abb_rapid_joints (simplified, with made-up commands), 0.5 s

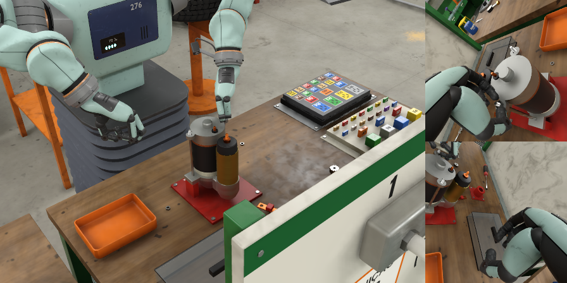R joints 128 88 -121 123 114 -41 23, 447 -217 251, 0 1 -100, 76 65 0, 8, tips 15 25 91, 15 54 92, 6 36 62. L joints 136 46 -131 126 56 -25 101, 419 46 180, 0 1 -100, -76 65 1, 6, tips 15 -26 91, 15 -53 92, 6 -36 62. Torso joints 278. Base. Camera 1133 -520 795, -64 48 -60, 62 79 -3
T_ROB_R: MoveAbsJ [128.3,88.0,-121.0,122.7,113.5,-41.0,23.0], v10, fine, tool0;
T_ROB_R: g_MoveTo 7.9;
T_ROB_R: Set_thumb [14.7,24.7,90.6];
T_ROB_R: Set_index [14.5,54.3,92.0];
T_ROB_R: Set_middle [5.6,36.0,62.0];
T_ROB_L: MoveAbsJ [135.8,46.2,-131.4,125.9,56.0,-25.5,101.3], v10, fine, tool0;
T_ROB_L: g_MoveTo 5.9;
T_ROB_L: Set_thumb [14.7,-26.0,90.9];
T_ROB_L: Set_index [15.1,-52.6,92.1];
T_ROB_L: Set_middle [5.6,-36.4,62.3];
Set_torso [277.5];
Set_base [0.0,0.0,0.0];

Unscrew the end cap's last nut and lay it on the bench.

T_ROB_R: MoveAbsJ [128.4,87.8,-121.0,122.6,113.6,-41.1,23.2], v10, fine, tool0;
T_ROB_R: g_MoveTo 8.3;
T_ROB_R: Set_thumb [14.8,24.7,90.5];
T_ROB_R: Set_index [14.5,54.2,91.9];
T_ROB_R: Set_middle [5.6,36.1,62.1];
T_ROB_L: MoveAbsJ [133.7,40.4,-140.2,104.5,8.3,39.6,65.1], v200, fine, tool0;
T_ROB_L: Set_thumb [14.7,-25.2,90.9];
T_ROB_L: Set_index [15.3,-52.6,92.1];
T_ROB_L: Set_middle [5.6,-36.4,62.5];
Set_base [0.0,0.1,0.0];
